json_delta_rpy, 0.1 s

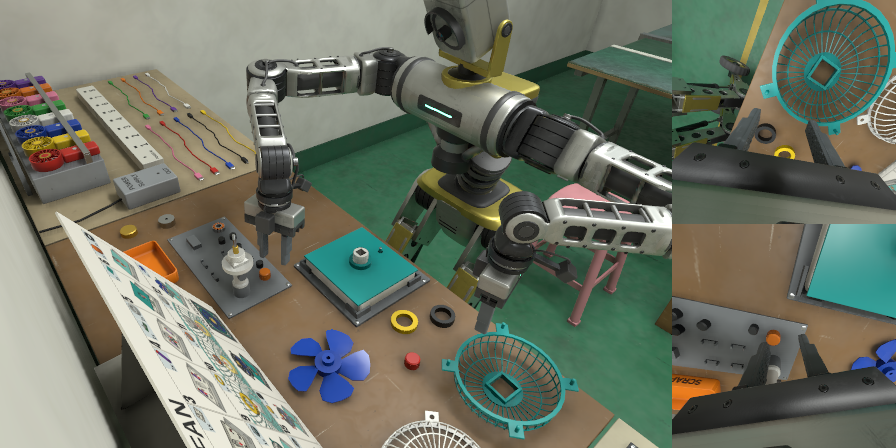R 489 -59 67, 10 5 -99, -45 89 0, 40. L 286 324 100, 0 0 -100, 96 27 0, 64. Base. Camera 845 585 718, -49 -61 -62, -79 61 2

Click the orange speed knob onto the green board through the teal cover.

{"right": {"position": {"x": 4.3, "y": -2.9, "z": -4.4}, "rotation": {"roll": 0.0, "pitch": 0.2, "yaw": 0.8}}}
